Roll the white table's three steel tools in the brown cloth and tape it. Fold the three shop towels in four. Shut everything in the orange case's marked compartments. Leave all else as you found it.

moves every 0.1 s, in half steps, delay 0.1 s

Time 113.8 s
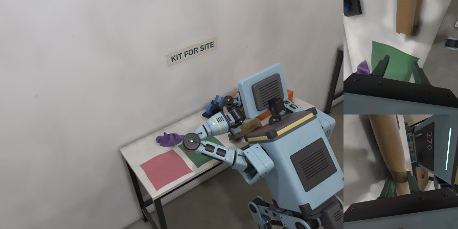C535 R588796611538563432531422446032e644765644 L556780578479591536545542421059e498743528

R500496498492500497500 L508500501502500502500
R500496498496500497500 L506500501
L502500500502500500500
hold
hold
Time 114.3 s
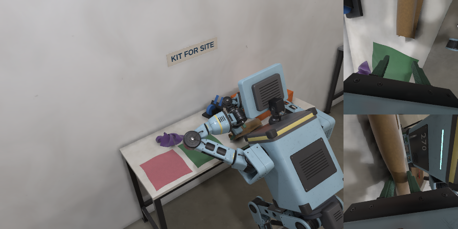C535 R589796610540558429529419449032e643766644 L557780578478590538545544422059e499742529

hold
hold
L516506527
L530512553500500500497e525492560
L541514565e534490572
L542510559504500501500e536492566
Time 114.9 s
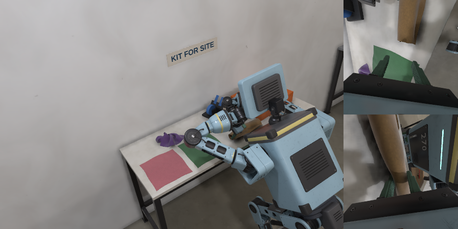C535 R589796610540558429529419449032e643766644 L560781584478590537545543422059e501742536

R500496500 L549510552506500501500e540492567
L554510545508502503500e545488564
L559510539508502503500e549484560
L560508533510500503500
L555506527510500503500
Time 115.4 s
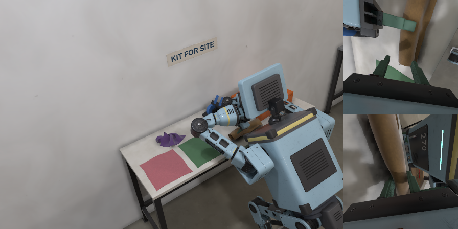C535 R589796610540558429529419449032e643766644 L573784598476588541543547423056e513739554

L547506523508500503500
L534504517506500503500
L521502511
L509500505
L504500501
